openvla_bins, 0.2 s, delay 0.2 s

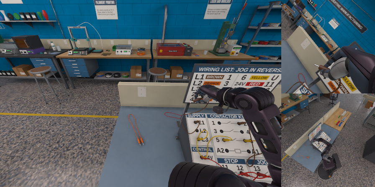R 269 27 493, -7 49 87, -29 -84 46, 3, tips 16 28 105, 13 48 106, 6 38 53, -9 36 47, -19 36 43. Base. Head -43 35. Camera 670, 0 -82 -58

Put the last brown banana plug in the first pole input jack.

146 138 130 143 139 104 0 128 128 128 128 128 128 128 128 128 128 128 128 128 128 128 128 128 128 128 128
